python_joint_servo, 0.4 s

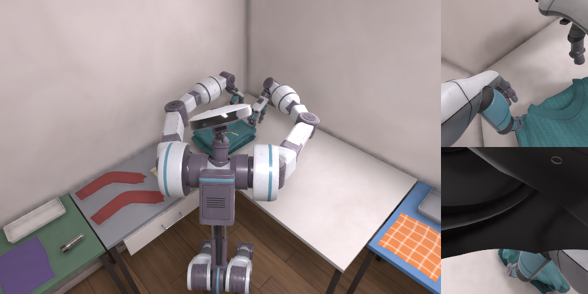R joints 110 29 -76 57 123 -106 -103, 793 -159 96, -14 11 -98, -72 67 18, 38, tips 21 29 153, 30 87 154, 6 88 154. L joints 116 14 -82 54 83 -72 -3, 942 -8 96, -21 20 -96, -71 64 28, 39, tips 22 -28 153, 30 -88 154, 6 -87 154. Torso joints 370. Base. Camera -788 -133 1292, 74 10 -66, 9 -99 -5
right.servo_j([1.921, 0.505, -1.327, 0.996, 2.139, -1.858, -1.798])
right.gripper.move(0.038)
right.move_thumb(0.021, 0.029, 0.153)
right.move_index(0.030, 0.087, 0.154)
right.move_middle(0.006, 0.088, 0.154)
left.servo_j([2.030, 0.241, -1.435, 0.936, 1.442, -1.249, -0.055])
left.gripper.move(0.039)
left.move_thumb(0.022, -0.028, 0.153)
left.move_index(0.030, -0.088, 0.154)
left.move_middle(0.006, -0.087, 0.154)
torso.move(0.370)
base.move(0.000, 0.000, 0.000)

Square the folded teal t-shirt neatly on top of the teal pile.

right.servo_j([1.983, 0.556, -1.333, 1.179, 2.085, -1.805, -1.674])
right.gripper.move(0.039)
right.move_index(0.030, 0.088, 0.154)
left.servo_j([2.063, 0.327, -1.420, 1.077, 1.451, -1.220, 0.002])
